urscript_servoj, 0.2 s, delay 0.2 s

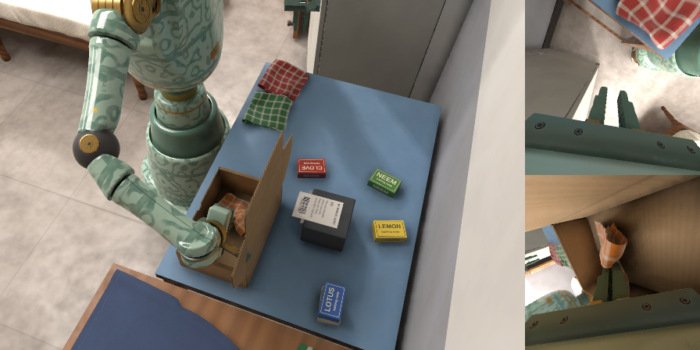R joints 21 65 -23 66 146 -106 13, 382 -468 76, 0 69 -72, -1 -72 -69, 3. L joints 30 61 -44 130 97 -116 24, 329 279 97, -1 0 -100, -94 -33 1, 18. Torso joints 347. Base. Camera 638 -946 1063, -19 53 -83, 94 34 0
servoj([0.3588, 1.1369, -0.4002, 1.1450, 2.5478, -1.8450, 0.2309]) # right
rq_move(248) # right
servoj([0.5200, 1.0617, -0.7765, 2.2689, 1.7012, -2.0187, 0.4130]) # left
rq_move(213) # left
set_torso([0.347])
set_base([0.000, 0.000, 0.0000])

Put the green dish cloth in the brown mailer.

servoj([0.3573, 1.1392, -0.3990, 1.1480, 2.5482, -1.8404, 0.2348]) # right
rq_move(204) # right
set_base([0.000, 0.000, -0.0001])
